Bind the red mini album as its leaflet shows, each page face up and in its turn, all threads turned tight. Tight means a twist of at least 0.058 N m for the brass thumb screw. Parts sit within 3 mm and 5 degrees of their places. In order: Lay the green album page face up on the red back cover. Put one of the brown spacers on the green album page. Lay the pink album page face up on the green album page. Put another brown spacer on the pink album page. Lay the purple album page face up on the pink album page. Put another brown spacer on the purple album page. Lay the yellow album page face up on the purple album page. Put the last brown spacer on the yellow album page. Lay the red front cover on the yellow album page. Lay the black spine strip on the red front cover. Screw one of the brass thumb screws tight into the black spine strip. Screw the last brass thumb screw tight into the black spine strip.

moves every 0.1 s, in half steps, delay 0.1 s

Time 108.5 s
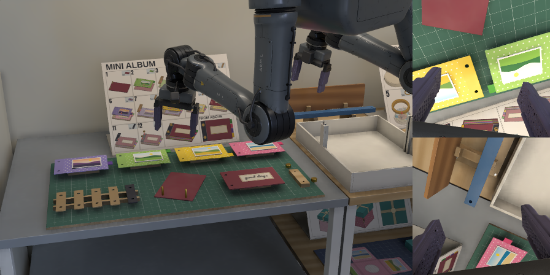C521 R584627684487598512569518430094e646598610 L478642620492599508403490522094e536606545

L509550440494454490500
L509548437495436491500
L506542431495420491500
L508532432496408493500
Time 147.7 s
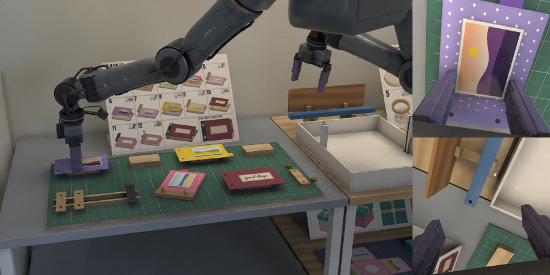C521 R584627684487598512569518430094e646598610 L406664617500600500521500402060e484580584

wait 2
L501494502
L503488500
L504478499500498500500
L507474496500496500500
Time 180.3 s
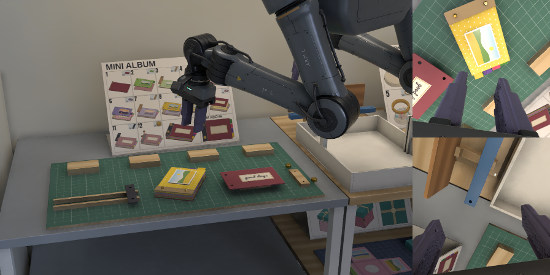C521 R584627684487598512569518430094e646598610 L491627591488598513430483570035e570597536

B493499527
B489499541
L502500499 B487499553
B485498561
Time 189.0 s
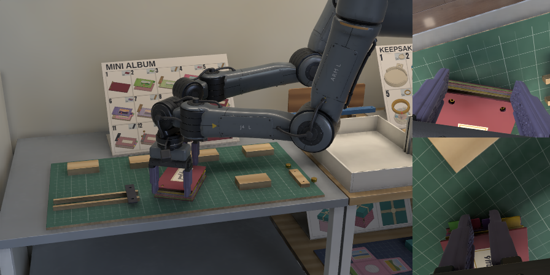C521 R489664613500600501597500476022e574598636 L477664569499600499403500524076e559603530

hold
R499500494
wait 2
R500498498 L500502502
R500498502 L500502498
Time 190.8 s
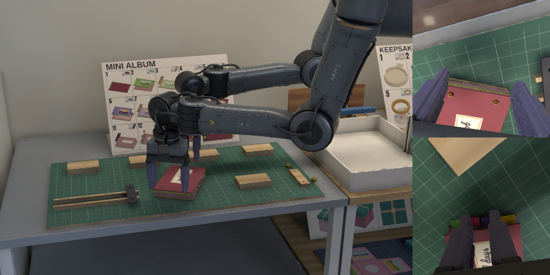C521 R489660615500600500597500476022e577599635 L476660568500600500403500522076e558603531

R542490531 L430490517500466500460
R557494543 L414500522500458500500
R572500552 L416508521500458500461
R584502558e589520520 L428510519500464500500
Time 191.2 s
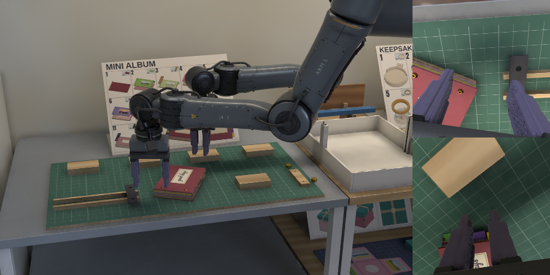C521 R498658621500600500597500476022e587603637 L462659571500600500400500499059e545598536

R591498563 L452512513500476502500
R595492566500500500500 L475510507500488502500
R598478570503502504500
R596458570503502506500
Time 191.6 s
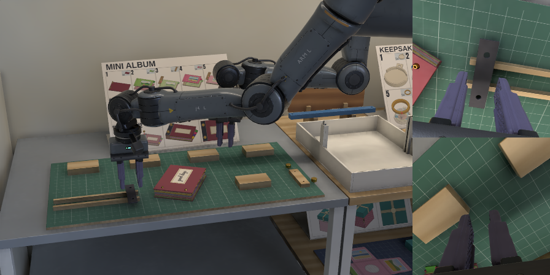C521 R518657635499600500597501476022e609606640 L451661575500600500402500479035e533590541

R592440569503500508500 L500500500
R585428564502500512500
R577422557502500512500
R568422551504500511500
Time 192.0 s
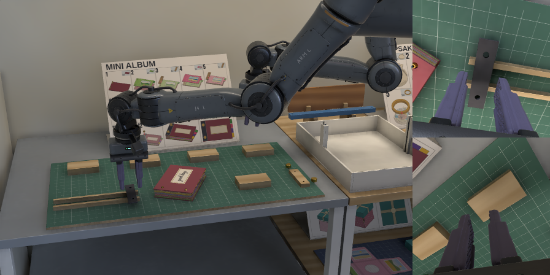C521 R538644650492600502597508475022e631603636 L451661575500600500402500479035e533590541

R552432541504500509500e547478469
R538448532503500508500e531484480
R524464520e517492483
R512484508500502502500e506496491
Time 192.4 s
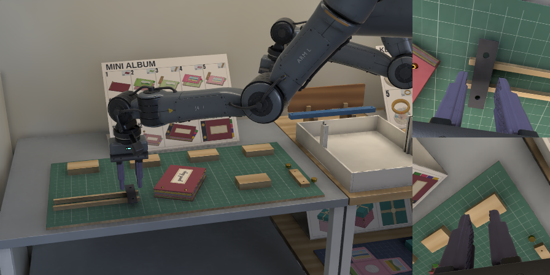C521 R551629659484599504596516476022e642598627 L451661575500600500402500479035e533590541

L500500500500498500500
R500500500
L500500500
hold
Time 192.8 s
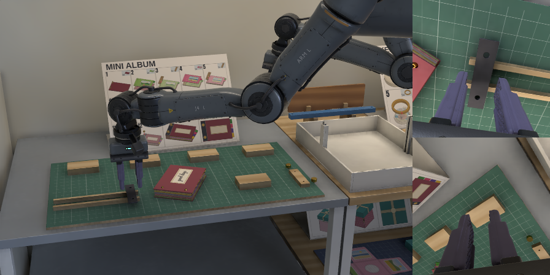C521 R552627660483598504595517475022e643598626 L451661575500600500402500479035e533590541

hold
L500504500
L500508500
L500512500
L498514500
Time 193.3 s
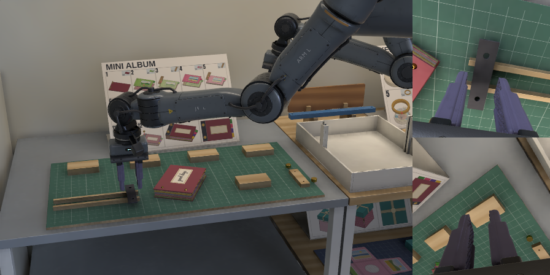C521 R552627660483599504595517475022e643598626 L451662574500600500402500479035e533590541

L500516500
L500516500
L500514500
L500508500500500500483
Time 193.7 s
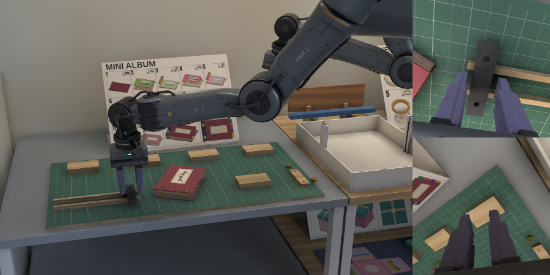C521 R552627660483598504595517475022e643598626 L451666574500600500402500479035e532589541

L500504500
hold
hold
hold
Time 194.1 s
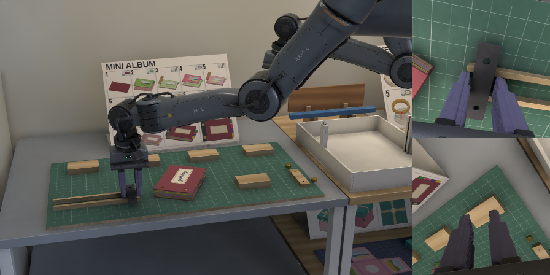C521 R552627660483599504595517475022e643598626 L450667574500600500402500479023e532589541

hold
L500500500500500500494
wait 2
L500492500
L502480500
L506472499500496500500
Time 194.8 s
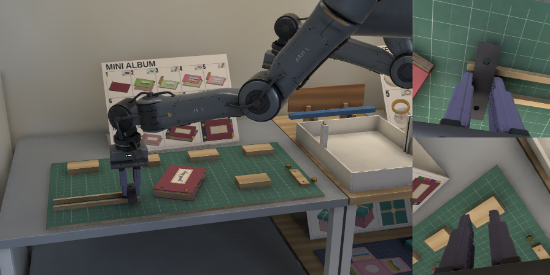C521 R552627660483599504595517475022e643598626 L450665575500600500402500479023e532589541

L514466499500486500500
L537470501500460500500
L562480503500432500500
L584494503500410498500
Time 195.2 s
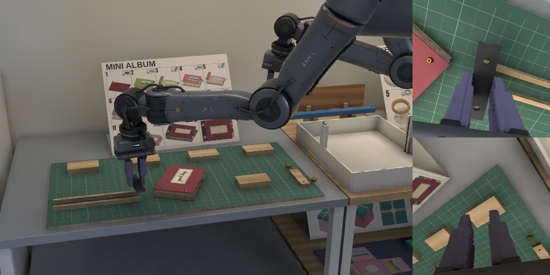C521 R552627660483598504595517475022e643598626 L456659575499600500409500457023e538593540

L592506504500400498500
L588514502500406498500
L574516503500420498500
L547514504498450498500
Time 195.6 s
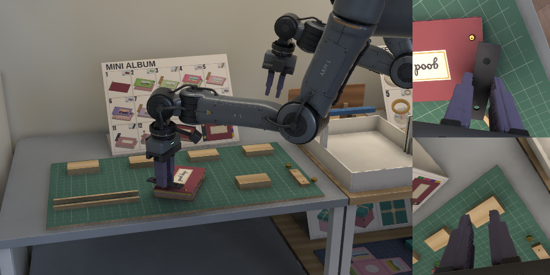C521 R552627660483599504595517475022e643598626 L475660575500600501459500409023e553601536

L523510502498476500500e508502501
L506506499
hold
R500500500
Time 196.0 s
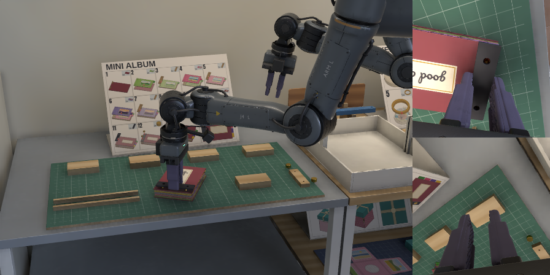C521 R552627660483598504595517475022e643598626 L480662575500600500476500403023e557602535

L498498500500500500500
hold
L500500500
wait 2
L496500501
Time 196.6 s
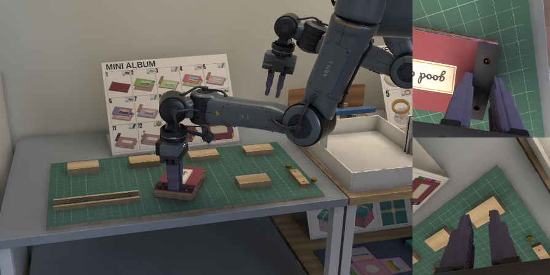C521 R552627660483599504595517475022e643598626 L480662575500600500476500403023e557602535

L494500501
hold
L498504500
L500506500
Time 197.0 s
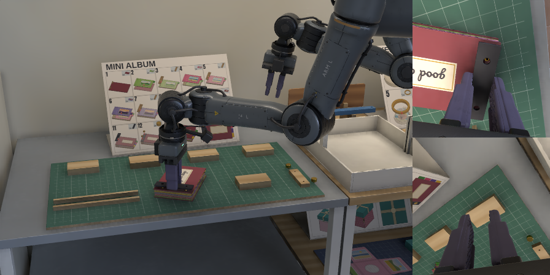C521 R552627660483598504595517475022e643598626 L479662575500600500476500403023e556602536

L500506500
L500506500
L500504500
L500502500
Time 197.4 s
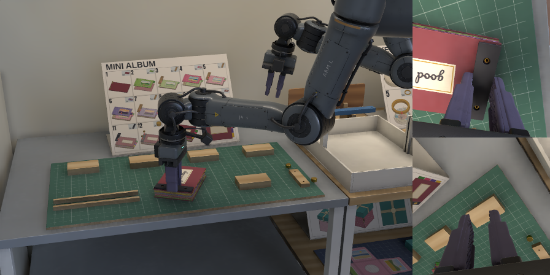C521 R552627660483599504595517475022e643598626 L479663575500600500476500403023e556602536

hold
hold
L500500500500500500512
hold
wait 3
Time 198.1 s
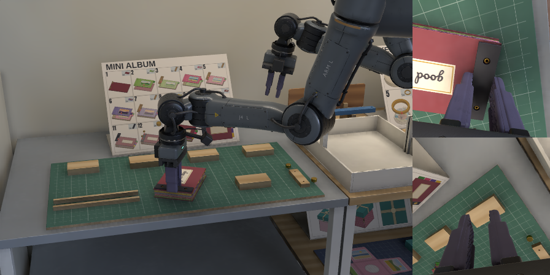C521 R552627660483599504595517475022e643598626 L479663575500600500476500403030e557602536

hold
L500498500
L500494500
L502488500
L511482502500498500500
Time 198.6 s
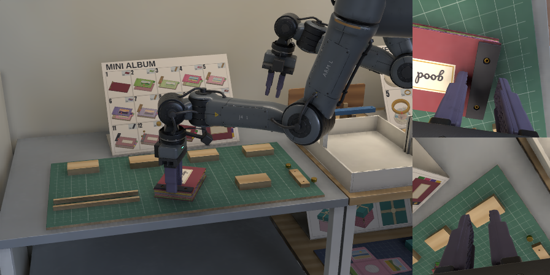C521 R552627660483599504595517475022e643598626 L479663575500600500476500403035e556602536

L523480504500496500491
L540484509500494500500
L559488512500492500500
L578494514500490498500
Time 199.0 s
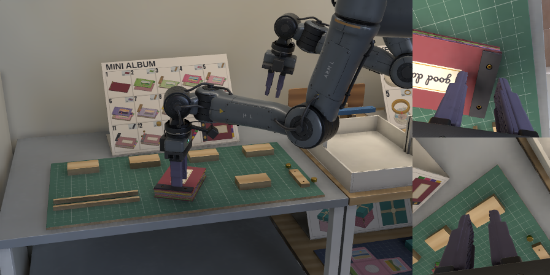C521 R552627660483599504595517475022e643598626 L484659576499600500478500402035e558603532

L591500518502488498500
L601500520500484500500
L612500522500484500500
L620502523500484498500
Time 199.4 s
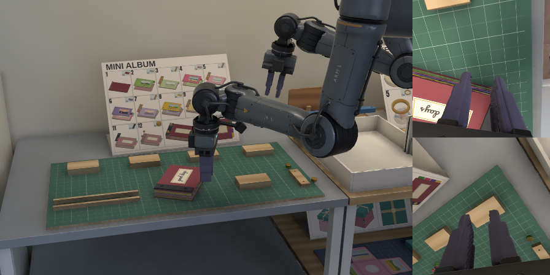C521 R552627660483599504595517475022e643598626 L504658580499600500488500401026e566605522

L624502524500482498500
L625500526500482500500
L625500526502482500500
L620500525502482498500e482496481
